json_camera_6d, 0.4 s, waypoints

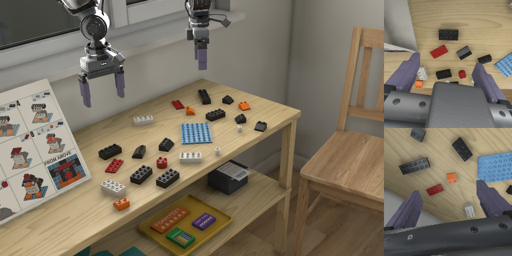R 29 -228 1557, 3 88 47, 10 46 -88, 94. L -250 -88 1307, 3 88 47, 81 -29 50, 94. Base. Camera 719, -3 -88 -47
{"right": {"position": [0.029, -0.228, 1.557], "rotation": [0.995, -0.073, 0.073, 0.098, 0.463, -0.881], "gripper": 0.094}, "left": {"position": [-0.250, -0.088, 1.307], "rotation": [-0.582, -0.369, 0.725, 0.813, -0.292, 0.504], "gripper": 0.094}, "base": [0.000, 0.000, 0.000]}

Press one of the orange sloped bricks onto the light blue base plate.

{"right": {"position": [0.033, -0.133, 1.606], "rotation": [0.995, -0.073, 0.073, 0.099, 0.463, -0.881], "gripper": 0.094}, "left": {"position": [-0.247, 0.008, 1.357], "rotation": [-0.582, -0.370, 0.724, 0.813, -0.292, 0.504], "gripper": 0.094}, "base": [0.000, 0.000, 0.000]}
